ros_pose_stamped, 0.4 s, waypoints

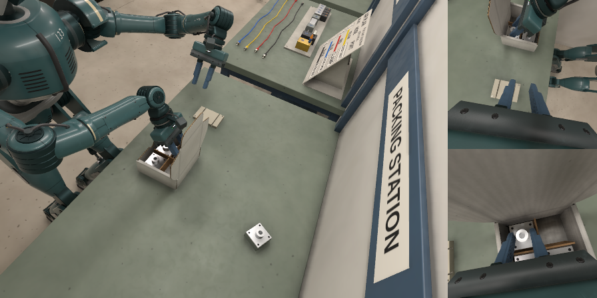R 548 44 46, 52 1 -85, 0 -100 -1, 31. L 486 252 164, 1 -49 -87, -100 -1 0, 30. Base. Camera 803 -440 747, -16 62 -76, 89 43 16
right_pose: {position: {x: 0.5478, y: 0.0437, z: 0.0463}, orientation: {x: -0.963, y: -0.001, z: -0.271, w: 0.004}}
right_gripper: {position: 0.0314}
left_pose: {position: {x: 0.4856, y: 0.2521, z: 0.1642}, orientation: {x: 0.689, y: -0.679, z: 0.181, w: 0.179}}
left_gripper: {position: 0.0297}
base: {forward: 0.0000, left: 0.0000, turn_left: 0.000}

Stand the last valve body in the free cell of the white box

right_pose: {position: {x: 0.5408, y: 0.0410, z: 0.0698}, orientation: {x: -0.963, y: -0.005, z: -0.270, w: 0.006}}
right_gripper: {position: 0.0364}
left_pose: {position: {x: 0.4856, y: 0.2520, z: 0.1642}, orientation: {x: 0.689, y: -0.679, z: 0.180, w: 0.178}}
base: {forward: -0.0001, left: -0.0002, turn_left: 0.000}
